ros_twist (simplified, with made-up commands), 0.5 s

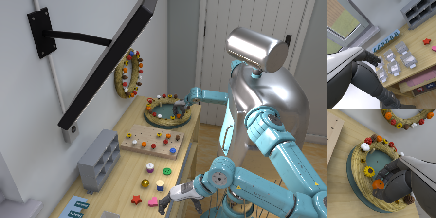R 344 -407 41, 3 -1 -100, 72 -70 3, 18, tips 15 31 124, 25 65 125, 5 64 124. L 321 442 272, 0 0 -100, -100 0 0, 96, tips 15 12 123, 21 -106 124, 4 -106 125. Base. Camera 333 990 1026, 6 -83 -56, -100 -7 -1

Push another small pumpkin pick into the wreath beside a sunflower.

right_twist: {linear: {x: 0.006, y: 0.000, z: 0.027}, angular: {x: 0.00, y: 0.00, z: 0.00}}
right_gripper: {position: 0.021}
right_thumb: {thumb_x: -0.009, thumb_y: -0.070, thumb_z: 0.030}
right_index: {index_x: 0.005, index_y: 0.035, index_z: 0.010}
right_middle: {middle_x: 0.000, middle_y: 0.033, middle_z: 0.012}
left_twist: {linear: {x: 0.000, y: 0.000, z: 0.000}, angular: {x: 0.00, y: 0.00, z: 0.00}}
left_gripper: {position: 0.096}
left_thumb: {thumb_x: 0.000, thumb_y: 0.000, thumb_z: 0.000}
left_index: {index_x: 0.000, index_y: 0.000, index_z: 0.000}
left_middle: {middle_x: 0.000, middle_y: 0.000, middle_z: 0.000}
cmd_vel: {linear: {x: 0.000, y: 0.000}, angular: {z: 0.000}}
